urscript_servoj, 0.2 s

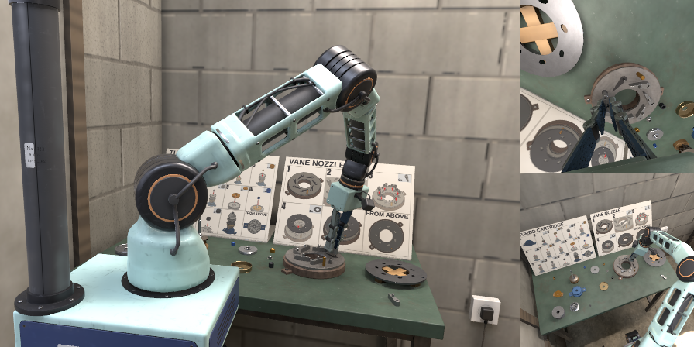R joints 63 54 44 84 -25 52 -68, 541 -285 67, 17 19 -97, -76 65 -1, 11. Torso joints 372. Base. Camera -580 -229 452, 98 14 -17, 14 -99 4
servoj([1.1080, 0.9493, 0.7699, 1.4612, -0.4436, 0.9067, -1.1928])
rq_move(235)
set_torso([0.372])
set_base([0.000, 0.000, 0.0000])

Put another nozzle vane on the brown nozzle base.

servoj([1.1067, 0.9529, 0.7676, 1.4614, -0.4451, 0.9028, -1.1931])
rq_move(243)
